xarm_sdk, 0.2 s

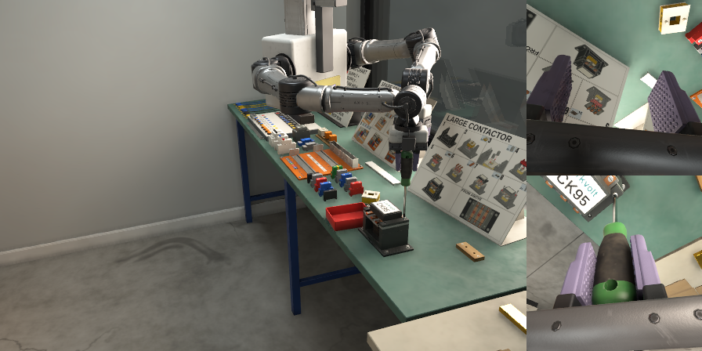R 688 -290 257, 0 0 -100, 79 62 1, 31. L 573 -106 258, 1 -6 -100, -99 -13 0, 75. Base. Camera 1372 -1295 763, -73 55 -40, 63 78 -7
right.set_servo_cartesian([687.8, -289.7, 256.7, 179.7, -0.1, 128.3])
right.set_gripper_position(284)
left.set_servo_cartesian([572.9, -105.9, 258.2, -179.9, -3.3, -82.7])
left.set_gripper_position(675)
base.move(0.0, 0.0, 0.0)

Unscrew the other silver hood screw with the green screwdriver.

right.set_servo_cartesian([686.4, -291.3, 253.7, 180.1, 0.2, 158.8])
right.set_gripper_position(0)
left.set_servo_cartesian([572.6, -105.9, 258.2, -179.9, -3.3, -82.7])
base.move(-0.1, 0.0, 0.0)
